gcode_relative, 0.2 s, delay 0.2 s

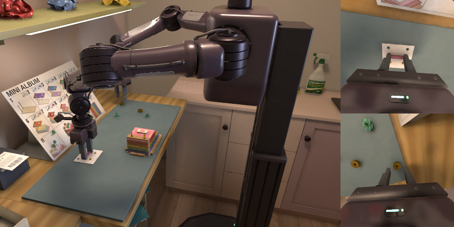R 605 -315 61, 0 0 -100, 96 -27 0, 38. L 551 148 26, 0 0 -100, 3 -100 0, 35. Base. Camera 68 868 615, 20 -87 -46, -97 -23 2

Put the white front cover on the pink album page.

T2 G91 G1 X-0.1 Y-0.3 Z11.5 A0.0 B0.0 C0.0 S23.9
